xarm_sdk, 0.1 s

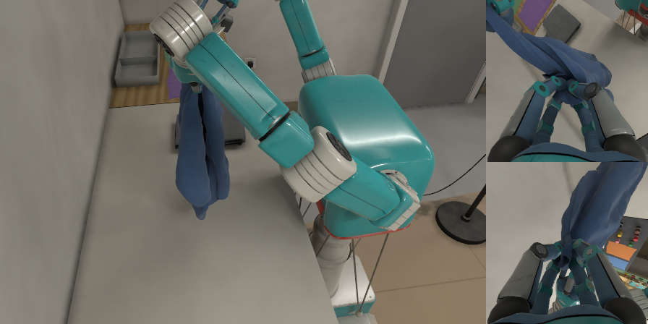R 422 -31 608, 56 35 -75, -58 82 -6, 0, tips 0 -9 124, 8 0 125, 0 5 127, -11 0 124. L 437 74 560, -9 -65 -75, -99 13 1, 3, tips 0 7 124, 9 0 124, 0 -10 125, -11 0 125. Base. Camera 444 737 946, -11 -72 -69, -99 15 0
right.set_servo_cartesian([422.3, -31.4, 607.9, -175.8, 41.1, -142.0])
right.set_gripper_position(3)
right.move_thumb(0.0, -8.6, 124.0)
right.move_index(8.5, 0.0, 125.1)
right.move_middle(0.0, 5.3, 126.8)
right.move_ring(-10.6, 0.0, 124.1)
left.set_servo_cartesian([437.4, 74.5, 560.2, 179.3, -41.2, -96.9])
left.set_gripper_position(18)
left.move_thumb(0.0, 6.6, 124.2)
left.move_index(9.1, 0.0, 124.3)
left.move_middle(0.0, -9.5, 124.5)
left.move_ring(-11.4, 0.0, 124.6)
base.move(0.0, 0.0, 0.0)

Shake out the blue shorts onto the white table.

right.set_servo_cartesian([422.5, -37.2, 613.8, -176.2, 41.9, -142.6])
right.set_gripper_position(0)
right.move_thumb(0.0, 22.3, 99.5)
right.move_index(-34.4, 0.0, 82.6)
right.move_middle(0.0, -39.8, 81.3)
right.move_ring(29.0, 0.0, 86.0)
left.set_servo_cartesian([438.3, 80.5, 555.6, 179.3, -40.2, -97.2])
left.set_gripper_position(3)
left.move_thumb(0.0, -19.4, 103.7)
left.move_index(-25.4, 0.0, 91.8)
left.move_middle(0.0, 25.9, 91.6)
left.move_ring(25.0, 0.0, 91.7)
